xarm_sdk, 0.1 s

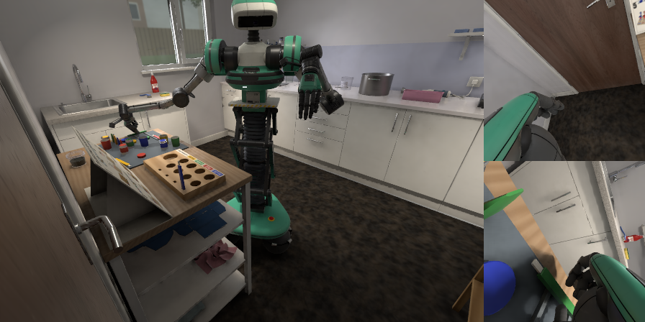R 116 -767 871, -40 23 -89, -49 -87 -1, 16, tips 17 25 106, 17 69 108, 6 43 74, -10 40 66, -21 39 60. L 420 267 1128, 0 0 -100, -100 0 0, 96, tips 15 12 123, 21 -106 124, 4 -106 125, -13 -107 122, -28 -104 102. Base. Camera 1271 239 1347, -86 -22 -46, -23 97 -3
right.set_servo_cartesian([115.8, -766.8, 871.2, -179.4, 27.5, -28.8])
right.set_gripper_position(143)
right.move_thumb(17.3, 25.1, 106.1)
right.move_index(16.9, 69.3, 107.8)
right.move_middle(6.5, 43.1, 74.0)
right.move_ring(-9.6, 40.2, 65.7)
right.move_little(-21.4, 39.1, 59.8)
left.set_servo_cartesian([419.6, 266.7, 1128.1, 180.0, -0.2, -90.0])
left.set_gripper_position(850)
left.move_thumb(15.0, 12.0, 123.1)
left.move_index(21.1, -105.7, 124.2)
left.move_middle(4.0, -106.2, 125.3)
left.move_ring(-12.6, -106.9, 121.5)
left.move_little(-28.2, -104.4, 102.2)
base.move(0.0, 0.0, 0.0)

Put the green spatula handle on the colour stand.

right.set_servo_cartesian([115.6, -766.8, 865.9, -179.4, 27.4, -28.8])
right.set_gripper_position(80)
right.move_thumb(17.3, 30.1, 106.1)
right.move_index(18.0, 64.1, 107.8)
right.move_middle(6.5, 43.4, 73.6)
right.move_ring(-9.7, 40.4, 65.7)
right.move_little(-21.1, 39.2, 59.2)
left.set_servo_cartesian([419.7, 266.9, 1128.1, 179.9, -0.2, -90.0])
base.move(0.1, -0.1, 0.0)
